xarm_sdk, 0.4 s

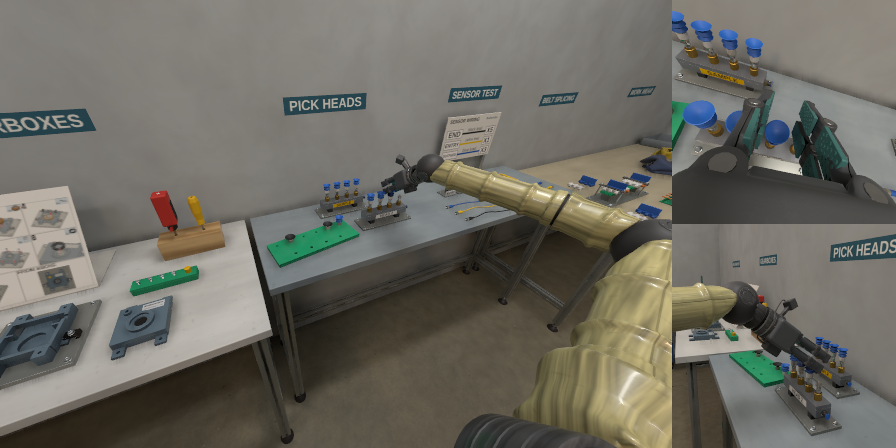R 806 -683 1006, 80 -8 -60, -11 -99 0, 36. Camera 127 -48 1425, 73 -41 -55, -50 -87 0
arm.set_servo_cartesian([805.8, -683.0, 1006.3, -179.7, -53.5, -6.5])
arm.set_gripper_position(273)

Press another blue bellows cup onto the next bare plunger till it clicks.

arm.set_servo_cartesian([805.9, -681.6, 1007.1, -179.6, -53.4, -6.5])
arm.set_gripper_position(0)
